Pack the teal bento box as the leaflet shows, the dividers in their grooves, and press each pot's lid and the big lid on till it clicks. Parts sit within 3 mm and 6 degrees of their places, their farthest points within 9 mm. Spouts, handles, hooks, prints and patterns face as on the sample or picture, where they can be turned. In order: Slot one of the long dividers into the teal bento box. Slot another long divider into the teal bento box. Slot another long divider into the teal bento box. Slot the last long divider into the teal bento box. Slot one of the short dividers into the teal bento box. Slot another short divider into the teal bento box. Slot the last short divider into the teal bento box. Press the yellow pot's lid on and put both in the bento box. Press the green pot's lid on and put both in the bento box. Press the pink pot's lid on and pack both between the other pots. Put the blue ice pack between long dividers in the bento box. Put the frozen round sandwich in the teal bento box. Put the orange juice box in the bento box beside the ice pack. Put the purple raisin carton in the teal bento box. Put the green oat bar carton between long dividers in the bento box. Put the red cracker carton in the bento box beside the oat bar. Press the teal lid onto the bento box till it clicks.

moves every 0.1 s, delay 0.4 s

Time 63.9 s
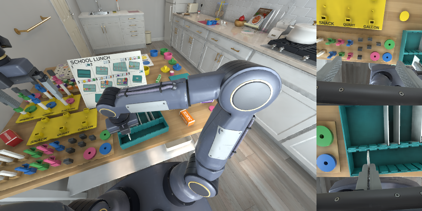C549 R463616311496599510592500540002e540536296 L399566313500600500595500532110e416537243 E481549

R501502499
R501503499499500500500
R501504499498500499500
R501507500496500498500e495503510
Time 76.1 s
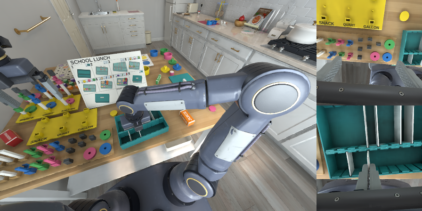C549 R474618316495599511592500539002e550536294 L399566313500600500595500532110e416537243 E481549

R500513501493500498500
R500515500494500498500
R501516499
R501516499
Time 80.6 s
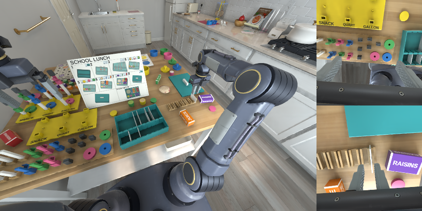C549 R559618382500600500594500534020e563544305 L399566313500600500595500532110e416537243 E481549

hold
hold
R498499498
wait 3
R500504500
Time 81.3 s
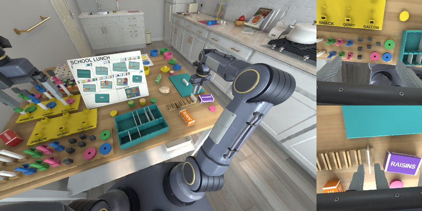C549 R559618383500600500594500534020e563544306 L399566313500600500595500532110e416537243 E481549

R501511500
R501519499500499500500
R500523499
R500520499
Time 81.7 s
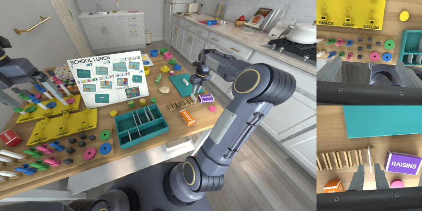C549 R559618383500600500594500534020e563544306 L399566313500600500595500532110e416537243 E481549

R500514499e504504504
R500506499
hold
hold
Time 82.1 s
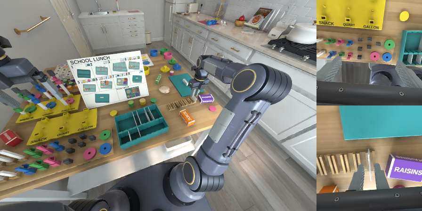C549 R559627383500600500594500535020e563545307 L399566313500600500595500532110e416537243 E481549

R501499499500500500492
hold
hold
hold
R499499499500500500495
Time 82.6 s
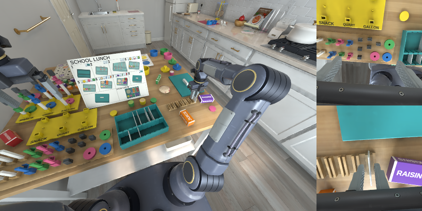C549 R559629383500600500594500535020e564546308 L399566313500600500595500532110e416537243 E481549

hold
R500499499500500500497
hold
hold
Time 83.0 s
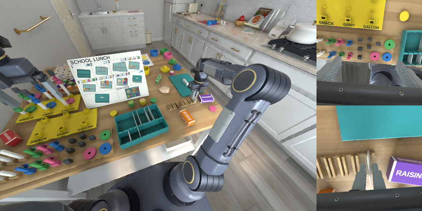C549 R559629383500600500594500535005e564546308 L399566313500600500595500532110e416537243 E481549

hold
R500494499
R500486499
R500474499
R499466498
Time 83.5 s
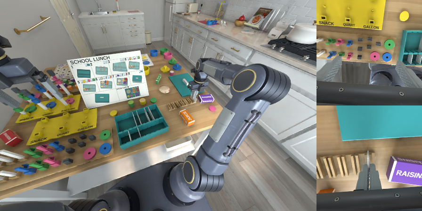C549 R559629383500600500594500535002e564546308 L399566313500600500595500532110e416537243 E481549

R493468493
R485473487
R473482477501499500500
R464490469
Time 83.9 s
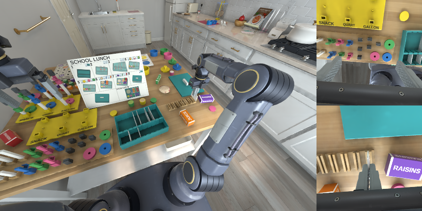C549 R559622383500600500594500535002e564545307 L399566313500600500595500532110e416537243 E481549

R460495465501499501500
R458498464502499501500
R459499465502499501500
R459499465502499501500
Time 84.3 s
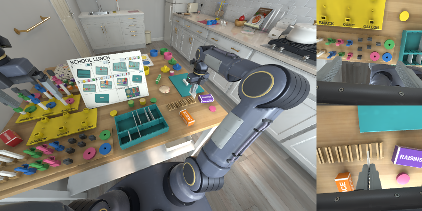C549 R551612376500600501593500536002e563542300 L399566313500600500595500532110e416537243 E481549

R459499465
R458500463501499501500
R458500464502499502500
R459499465502499502500
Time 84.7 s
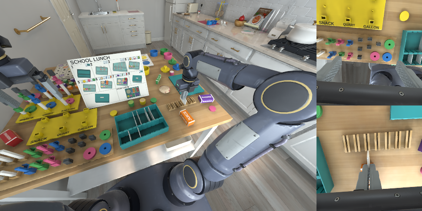C549 R535611363499600504593499537002e564538289 L399566313500600500595500532110e416537243 E481549

R459499465502499501500
R459499465502499501500
R458500464
R459501465501499501500
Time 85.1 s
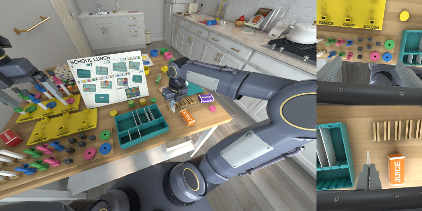C549 R515611346498600507593500538002e565537283 L399566313500600500595500532110e416537243 E481549

R463503468501499501500
R470505472501499501500
R480506481
R489507489
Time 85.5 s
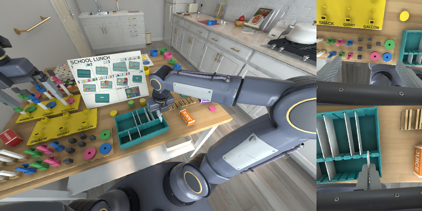C549 R497612332497600509592499539002e564537284 L399566313500600500595500532110e416537243 E481549

R496505495
hold
hold
hold
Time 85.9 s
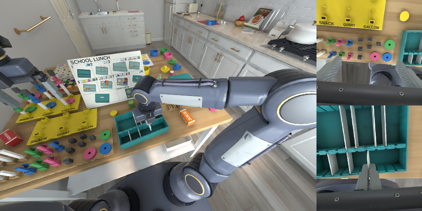C549 R486614322496599511592499540002e560537288 L399566313500600500595500532110e416537243 E481549

hold
hold
R501499500
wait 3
R501503499
R501505499
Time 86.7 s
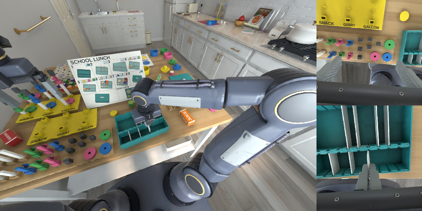C549 R485615321496599511592500540002e559537289 L399566313500600500595500532110e416537243 E481549

R501506499
R501505499
R501503498
R501502498
R500502498
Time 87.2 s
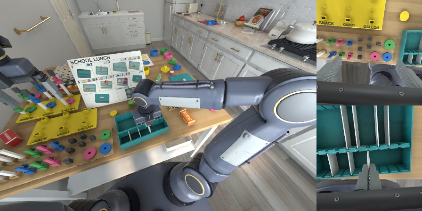C549 R485616321496599511592500540002e559537289 L399566313500600500595500532110e416537243 E481549

R500502499
R501503499499500500500
R501504500498500500500
R500507500496500498500
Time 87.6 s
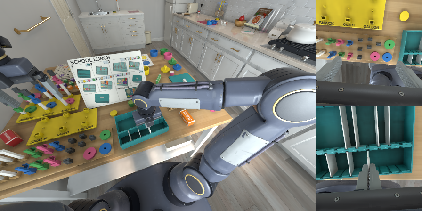C549 R486618321496599511592500540002e559537289 L399566313500600500595500532110e416537243 E481549

R500509501494500497500
R500513501494500497500
R500515500495500498500
R500516499497500499500
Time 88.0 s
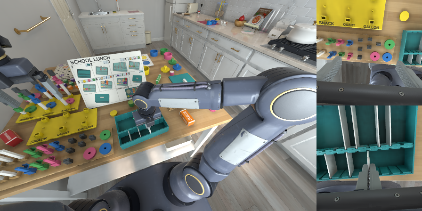C549 R486619321496600509592500540002e558537290 L399566313500600500595500532110e416537243 E481549

R501516499
R501514499
R501511499
R501508499
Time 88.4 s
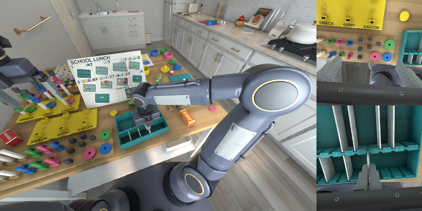C549 R485625322500600501592500540002e554537295 L399566313500600500595500532110e416537243 E481549

R500505499
hold
hold
R501503499500500500511 L496499498
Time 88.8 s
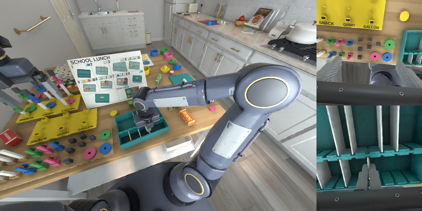C549 R485629322500600500592500540002e552538297 L399566313500600500595500532110e416537243 E481549

L490499496
R501498499 L481499492
R500490499500500500540 L474499489
R497479500500500501540 L469499488
R492474504500500500531 L470499489
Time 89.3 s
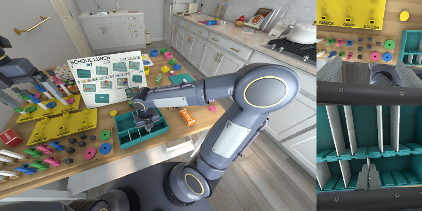C549 R485630322500600500592500540002e552538298 L399566313500600500595500532110e416537243 E481549

R481478511500501500500 L478500492
R469484518 L486500494
R460491523500502500500
R455496525500502500500 L499499498
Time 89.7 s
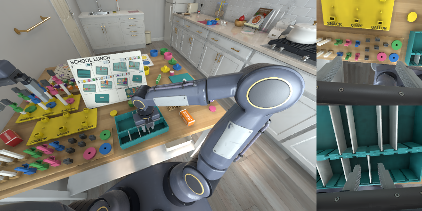C549 R485626322500600500592500540041e553538296 L388566310500600500595500532110e415537243 E481549

R453499526500502500500
R455500526501502500500
R454500526501502501500
R455500525500502501500
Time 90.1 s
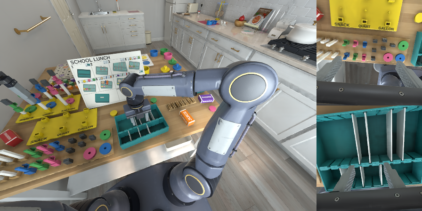C549 R475619328500600500592500539058e544539303 L381566307500600500595500532110e414538243 E481549

R454500527500503501500
R454502527
R459505523501502500500
R467507519
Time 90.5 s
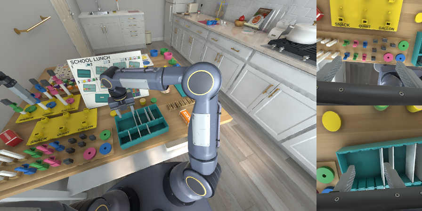C549 R453618340500600500594500535058e526546314 L381566307500600500595500532110e415538243 E481549

R479508512
R490508506
R497505502
hold
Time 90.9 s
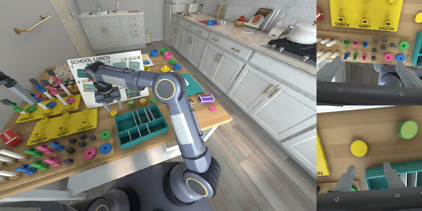C549 R434620351501600499595500532058e506558320 L382566307500600500595500532110e415538243 E481549

hold
hold
hold
hold
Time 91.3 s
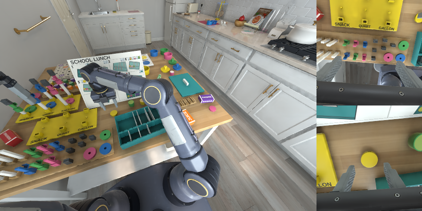C549 R428623355501600500595499532058e498564321 L382566307500600500595500532110e415538243 E481549

R502499499 L502499500
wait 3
R502505499
R502512499500500501500e504503506
R502521499
R501526498
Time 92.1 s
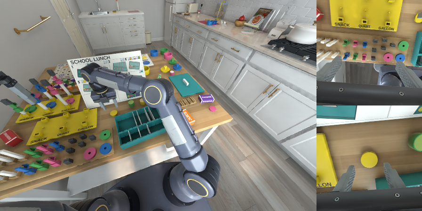C549 R428623355500600500595500532058e499563321 L382566307500600500595500532110e415538243 E481549

R501522499
R501515499
R501507499
hold
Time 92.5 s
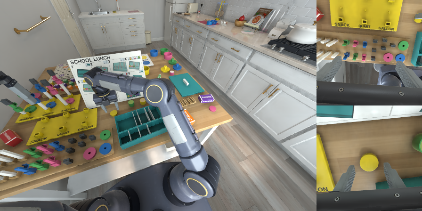C549 R428630354500600500595500532058e500564323 L382566307500600500595500532110e415538243 E481549

hold
R501499499500500500495
hold
R501499499500500500495
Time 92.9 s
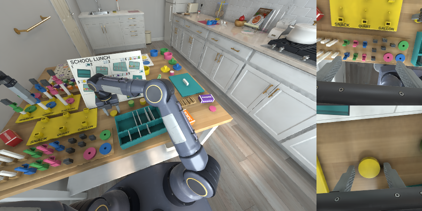C549 R428635354500600500595500532058e500565324 L382566307500600500595500532110e415538243 E481549

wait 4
R501499500500500500495
hold
hold
hold
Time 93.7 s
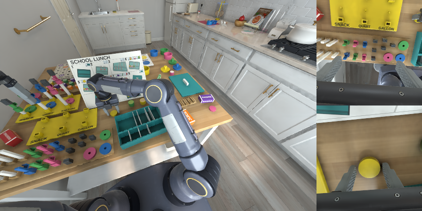C549 R428636354500600500595500532053e500565324 L382566307500600500595500532110e415538243 E481549

R502499499501500501495
hold
R501499500500500500495
hold
